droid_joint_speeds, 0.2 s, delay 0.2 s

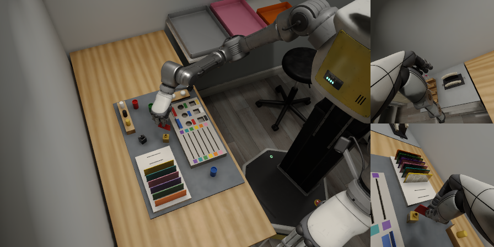R joints 4 41 -2 106 53 -63 -14, 575 -427 125, 8 5 -100, 89 44 9, 0, tips 17 41 134, 18 53 135, 7 47 71, -11 44 62. L joints 72 59 -36 117 66 -103 62, 647 222 558, 0 0 -100, -100 0 0, 104, tips 9 10 133, 25 -112 135, 7 -113 135, -11 -113 131. Torso joints 868. Base. Camera 920 198 1156, -34 -46 -82, -81 59 0

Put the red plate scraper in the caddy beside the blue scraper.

[-0.33, -0.44, 0.32, 0.27, -1.01, -0.20, 0.85, 1.00, 0.000, 0.000, 0.000, 0.000, 0.000, 0.000, 0.000, 0.000, 0.000, 0.000, 0.000, 0.000, 0.00, 0.00, 0.00, -0.01, 0.00, 0.00, 0.00, 0.00, 0.000, 0.000, 0.000, 0.000, 0.000, 0.000, 0.000, 0.000, 0.000, 0.000, 0.000, 0.000, -0.001, 0.000, 0.000, 0.00]
